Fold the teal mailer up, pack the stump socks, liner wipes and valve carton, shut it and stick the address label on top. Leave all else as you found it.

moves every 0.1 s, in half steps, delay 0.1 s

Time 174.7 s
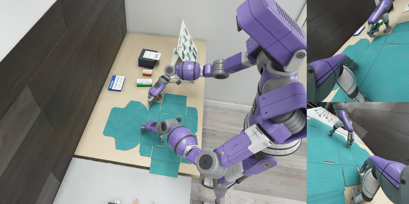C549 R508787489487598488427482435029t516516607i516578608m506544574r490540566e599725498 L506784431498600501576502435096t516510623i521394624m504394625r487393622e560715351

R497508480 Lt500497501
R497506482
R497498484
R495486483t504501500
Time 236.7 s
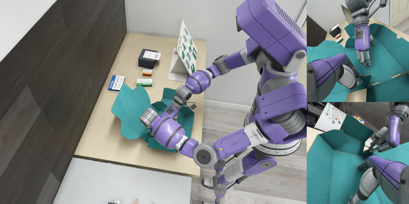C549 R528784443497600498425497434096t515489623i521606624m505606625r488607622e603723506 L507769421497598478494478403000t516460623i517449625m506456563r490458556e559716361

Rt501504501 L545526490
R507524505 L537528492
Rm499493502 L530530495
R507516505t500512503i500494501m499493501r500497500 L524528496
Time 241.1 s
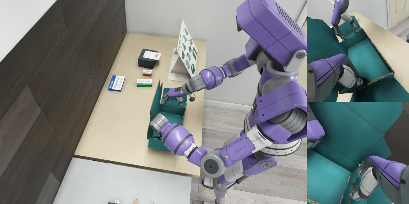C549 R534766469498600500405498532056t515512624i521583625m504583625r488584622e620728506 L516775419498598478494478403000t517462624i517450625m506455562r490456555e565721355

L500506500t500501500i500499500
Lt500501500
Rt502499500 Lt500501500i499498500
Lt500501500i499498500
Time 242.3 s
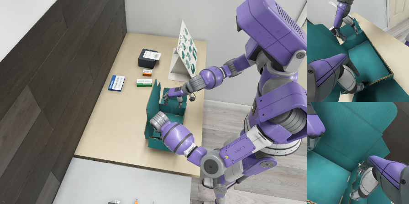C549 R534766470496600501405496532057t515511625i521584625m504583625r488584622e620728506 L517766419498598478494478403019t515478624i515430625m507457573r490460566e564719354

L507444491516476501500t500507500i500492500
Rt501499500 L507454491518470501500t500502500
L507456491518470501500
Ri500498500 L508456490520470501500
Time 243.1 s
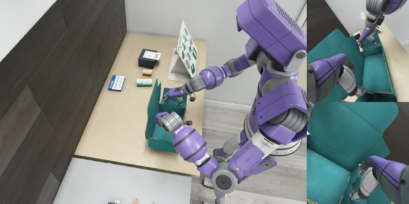C549 R534766470496600501405496532056t515511624i521582626m504583625r488584622e620728506 L520749416500600501528501404029t515484624i515423625m507457574r490460566e573722342

Rt501499501
hold
R504516499i500501500 Lt500503501i500495501m499500505r500501501
Lt500511501i502487502m499497521r500502513
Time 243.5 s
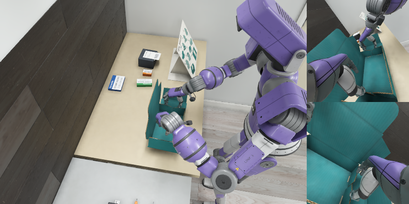C549 R534766470496600501405496532056t515511624i522582626m504583625r488584622e620728506 L520749416500600501528501404031t515485625i515421626m506457575r490460566e573722342

Lt500520500i505478500m498476542r499493537
Lt500523498i506479498m498445543r497456552
Ri499501499 Lt500517497i504486497m499448527r498439540
Lm500463507r499450516
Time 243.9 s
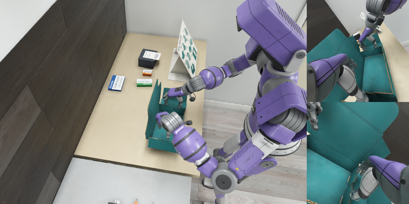C549 R534766470496600501405496532057t515511624i521582626m504583625r488584622e620728506 L520749416500600501528501404091t515509624i521396625m504410625r488423622e573722342

Lm500484500r499472500
Rt502498501 Lr500487498
hold
Ri500499501 L498496488500498500500t500490502i500502500m500505500r500503499
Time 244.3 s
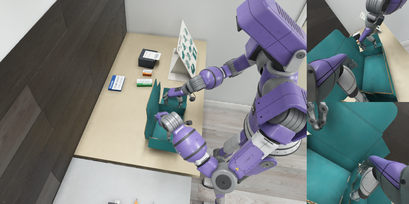C549 R534766470496600501405496532058t515511625i520584625m504583625r488584622e620728506 L520749416500600501528501404096t515512623i521398625m504394625r488394622e573722342

L495482458502494502500t500484502i500508500m500511500r500511500
Ri501498501 L488476433505488503500t500484501i500508500m500512500r500511500
L486484429509480505500t500488500i500506499m500512500r500511500
Rt501499500 L482494434514474508500t500489500i500508499m500512500r500511500
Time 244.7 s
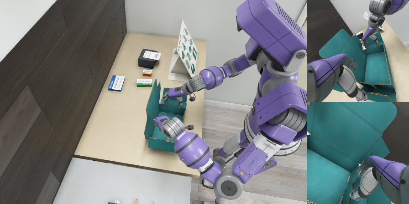C549 R534766470496600501405496532057t515511625i521583626m504583625r488584622e620728506 L518745404497600505537505407072t515494625i521408626m504408625r488406622e577720333

L482500434514472508500t500493500i500509500m500512500r500511500
L485508438514472508500t500494500i500510500m500510500r500511500
L489526447514470508500i500504500m500505500r500505500
Rt502498500 L493542463512470508500t500497500i500504500m500503500r500504500
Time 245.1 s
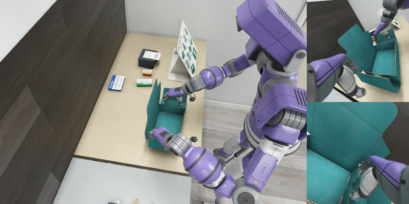C549 R534766470496600501405496532057t515511625i521583626m504583625r488584622e620728506 L514747391489598514555518419052t515486625i521418626m504421625r488420622e590721324

L499554480512470508500t501500500i500501500
L503562493512474508500t501489498i500508499m500504499
Ri500500499 L506572499509482505500t500499500i500503500m500501500
L509568503505490503500e539524524
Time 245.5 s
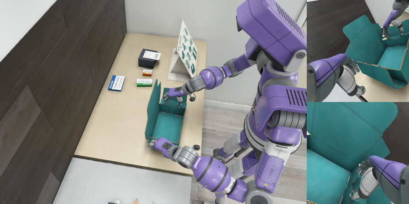C549 R534766470496600501405496532057t515511624i521583625m504583625r488584622e620728506 L515760389481596519568527432041t516480624i520424625m504424625r488421622e603727326

L505538503
Rt502499500 Lm500499500
hold
Ri500499501
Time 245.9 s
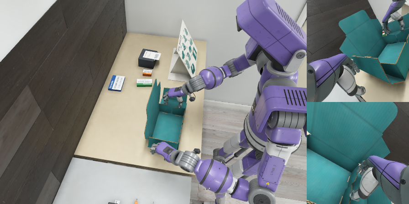C549 R534766470496600501405496532058t515510624i521583625m504583625r488584622e620728506 L515765389480596520569528434046t515484625i521423626m504422625r488421622e605729328

hold
hold
hold
hold
L504496522504514501500
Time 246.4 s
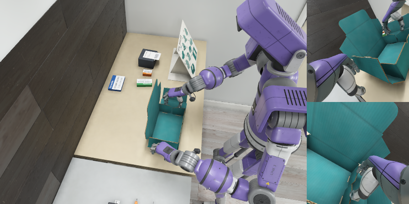C549 R534766470496600501405496532057t515511624i521583625m504583625r488584622e620728506 L515765389480596520569528433047t515484625i521423626m504422625r488421622e605729328

L509494541507530505500
L509494543505534507500
L509494541505534507500i501500500
L505496538503536506500
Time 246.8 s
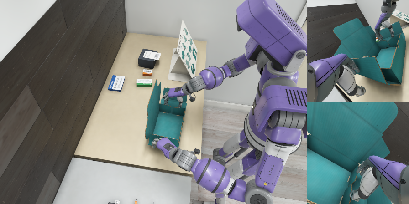C549 R534766470496600501405496532057t515511624i521583625m504583625r488584622e620728506 L517763397481594527553533422047t515484625i520423626m504422625r488421622e599726326

Ri499500500 L500496533499536504500
L498498533497536505500
L498500535497536507500
L499506539499536506500i500499499
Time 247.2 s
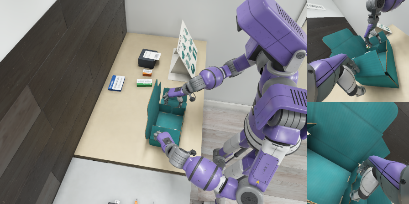C549 R534766470496600501405496532057t515511624i520583625m504583625r488584622e620728506 L518763405485594531528535410046t515484625i521423626m504422625r488421622e590725329

Ri501500500 L499512541499534508500
L497522543498534513500
L497532541496530515500i500497501
Rt501498501 L497534531487524517500
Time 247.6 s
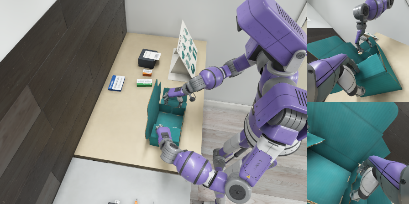C549 R534766470496600501405496532057t515511624i521583625m504583625r488584622e620728506 L518766414486593534501535406047t515484625i521423625m504422625r488421622e582726337

L499530518476516516500
L500526510471512517500
L500526510469510518500
L497526509471508519500i500501500
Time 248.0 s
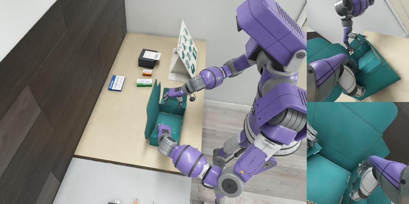C549 R534766469496600501405496532058t515511625i521583625m504583625r488584622e620728506 L517772417478595520486517403048t515484625i521421625m504422625r488421622e578725340

L499528506477508522500t500497500i500499500m500503500r500503500
L498518498495506515500t500499500i500500499m500505500r500505500
L497508492511502506500m500505500r500505500
Rt501499500 L494502489521500504500t501493499i500504500m500501500
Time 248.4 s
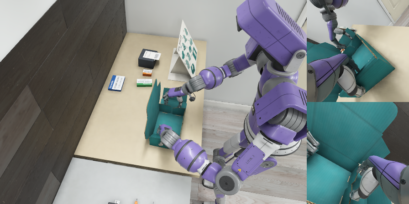C549 R534766470496600500405496532058t515510625i521583625m504583625r488584622e620728506 L517776417466593512479505402047t515484625i521420625m504424626r488425622e579726339

Ri501499500 L496502489521502504500t501492499m500501499
L496502490521502502500t500493499i500505500m500502499r500502500
L494502491523500502500i500506500m500503500
L494502491521500504500t500496500m500503500r500502500
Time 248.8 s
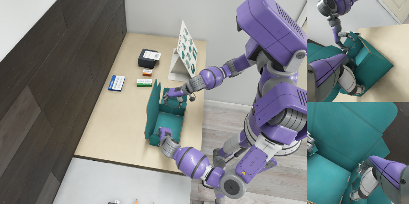C549 R534766469496600501405496532058t515510624i522583625m504583625r488584622e620728506 L516776416464589527478521405039t515478624i521422625m504425625r488428622e584727337

L496504490519500503500i500505500m500503500r500502500
Ri499498500 L497506492513500502500t500496499i500505499m500503499r500503500
Ri499498501 L497508494t500495499i500506499m500504499
L497506494t500495499i500506499m500504499r500502500
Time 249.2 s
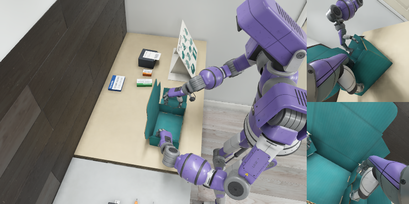C549 R534766470496600500405496532058t515510624i521583625m504583625r488584622e620728506 L515777414462585538478531408032t515473623i521425625m504427625r488431622e586728338

L497508494t500495499i500506499m500504499
Rt501500500 L497512496t501494499i500507499m500505499r500503499
L498512498t501495499m500505499r500504499
L498510498t501494499i499506499m500505499
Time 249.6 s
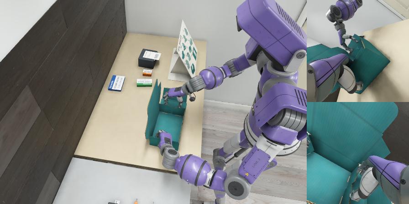C549 R534766469496600501405496532057t515510624i521582626m504583625r488584622e620728506 L515778414462584538477532408024t515469622i521429625m504430624r488432622e586728338

Rt500500501 L498510498498500500500t501493498i499507499m500505499
Ri500500499 L498512500487498506500t501492498i500507499m500506499r500504499
L498514500476496516500t502491498i500508499
L500518500480496524500t502491498m501506499
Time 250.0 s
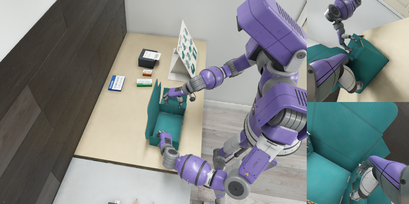C549 R534766469496600500405496532056t515511625i521582626m504583625r488584622e620728506 L515779414458585533477525406020t515467622i521431625m504432624r487433621e587728337

L502522498490496526500t502490497i500509498m501506499r500503499
L502526498504494524500t502489497i500510498m500506499r500503499
Rt501498500 L502528498514494520500t502488497m500506499
L502526498512496512500t503487497i500509498m500506499r501503500
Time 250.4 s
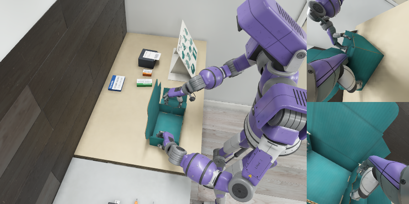C549 R534766469497600500405497532056t515512625i521582625m504583625r488584622e620728506 L515781413442576529477519405015t514464622i521434624m504434624r487435621e593730336

L500526498t503484495i499510498m500506499r501502500
hold
Rt501497500 L500526498t504482493i499510497m500506498r500503499
hold
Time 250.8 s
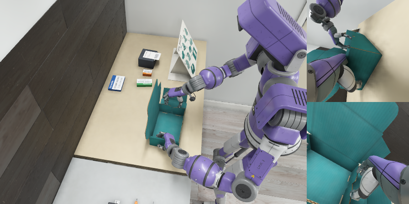C549 R534766470497600500405497532056t515512624i521583625m504583625r488584622e620728506 L515781413440575530479522405012t513464622i520437624m504436624r488435621e594730336

Ri500500501 Lt505481493i500509497m501506498
Lt505480492i500509497
Li500510497
Rt501497501i501501500 Lt505479491i500510496m500506498
